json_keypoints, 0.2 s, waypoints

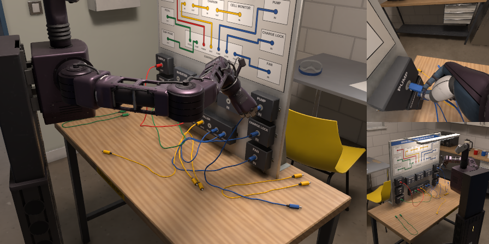R 611 -202 1074, 55 42 -72, 20 -91 -37, 0, tips 11 32 105, 13 49 106, 5 37 62, -8 33 55, -18 32 50. Base. Camera -8 -1106 1568, 34 83 -45, 93 -38 0
{"arm": {"points": [544.2, -252.3, 1160.3, 608.7, -193.0, 1077.8, 612.8, -211.1, 1070.4], "thumb": [11.4, 31.7, 105.1], "index": [13.2, 48.7, 105.9], "middle": [5.2, 36.8, 62.3], "ring": [-8.3, 33.3, 55.5], "little": [-18.2, 32.5, 50.0]}, "base": [0.0, 0.0, 0.000]}

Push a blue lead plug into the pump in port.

{"arm": {"points": [552.2, -248.6, 1162.3, 616.9, -189.2, 1079.9, 620.9, -207.3, 1072.5], "thumb": [15.1, 48.8, 97.6], "index": [17.2, 27.8, 96.9], "middle": [5.2, 36.8, 58.1], "ring": [-8.3, 33.3, 52.1], "little": [-17.2, 33.5, 48.0]}}
